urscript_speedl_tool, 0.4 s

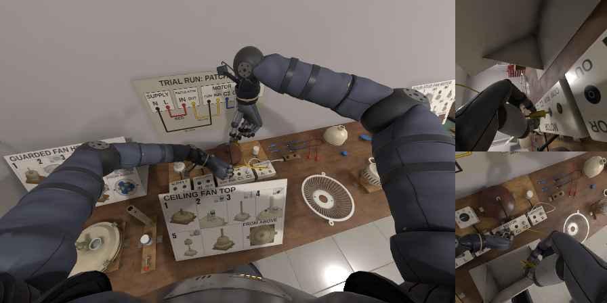R 22 359 356, -43 79 -45, 63 61 48, 0, tips 15 38 124, 16 60 125, 6 45 63, -11 43 56, -22 42 51. L 17 630 396, 65 66 39, -57 7 82, 2, tips 14 -33 124, 16 -55 126, 6 -45 62, -10 -43 56, -22 -42 51. Base. Head 0 50. Camera 714, 0 76 64, 100 0 0

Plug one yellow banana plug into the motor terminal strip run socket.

speedl(in_tool([0.000, 0.000, 0.000, 0.00, 0.00, 0.00]), a=5) # right
rq_move(255) # right
set_thumb([0.000, 0.000, 0.000]) # right
set_index([0.000, 0.000, 0.000]) # right
set_middle([0.000, 0.000, 0.000]) # right
set_ring([0.000, 0.000, 0.000]) # right
set_little([0.000, 0.000, 0.000]) # right
speedl(in_tool([0.016, 0.013, 0.015, 0.00, 0.00, 0.00]), a=5) # left
rq_move(254) # left
set_thumb([0.009, -0.050, -0.034]) # left
set_index([0.013, 0.046, -0.039]) # left
set_middle([0.000, 0.000, 0.000]) # left
set_ring([0.000, 0.001, 0.003]) # left
set_little([0.000, 0.000, 0.000]) # left
set_base([0.000, 0.000, 0.000])
set_head([0.00, 0.00])
